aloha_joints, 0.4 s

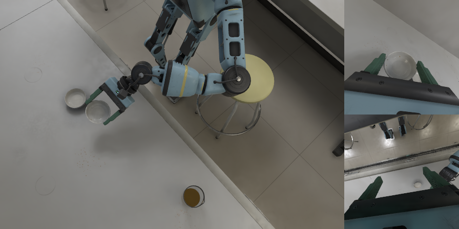R joints 155 6 -81 88 -44 102 -90, 297 40 1311, 0 0 -100, 0 100 0, 110. L joints 79 56 -65 110 23 -52 -101, 638 276 1024, 89 -10 -44, 4 -96 29, 84. Torso joints 458. Camera 701 660 1919, -26 -22 -94, -75 66 6
[1.384, 0.974, -1.128, 1.918, 0.400, -0.909, -1.766, 0.76, 2.714, 0.104, -1.422, 1.535, -0.776, 1.775, -1.562, 1.00, 0.458]

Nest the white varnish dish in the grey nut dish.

[1.478, 0.786, -1.261, 1.835, 0.391, -0.958, -2.000, 0.71, 2.715, 0.104, -1.421, 1.535, -0.775, 1.776, -1.562, 1.00, 0.457]
